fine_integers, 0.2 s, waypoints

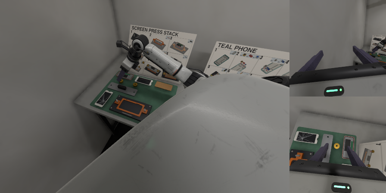R 600 -289 68, 47 24 -85, 45 -90 0, 79. L 361 385 427, 91 -41 -11, -41 -91 0, 128. Base. Head -42 52. Camera 125 -50 505, 45 -41 -79, -68 -74 0
59986,-28860,6821,-28306,-6628,-7943,7888,36095,38458,42660,21079,-4544,18839,12800,0,0,0,-7411,9141

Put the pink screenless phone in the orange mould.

64238,-31014,6209,-28204,-6612,-8218,7888,36089,38453,42666,21074,-4549,18838,12800,-6,0,-3,-7398,9138
